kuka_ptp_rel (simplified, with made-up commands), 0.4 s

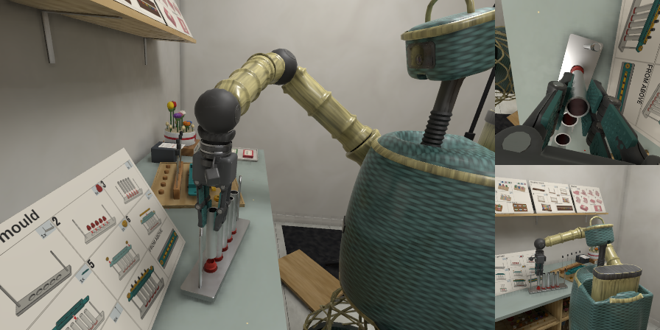R joints 127 1 81 102 125 76 -2, 498 279 157, 0 1 -100, 100 8 0, 22. Torso joints 407. Base. Camera 282 745 474, 28 -89 -35, -94 -33 8

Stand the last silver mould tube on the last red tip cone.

PTP_REL {A1 -0.65, A2 -0.22, A3 -0.74, A4 0.68, A5 -0.87, A6 -1.08, A7 0.50}
GRIP(12.6)
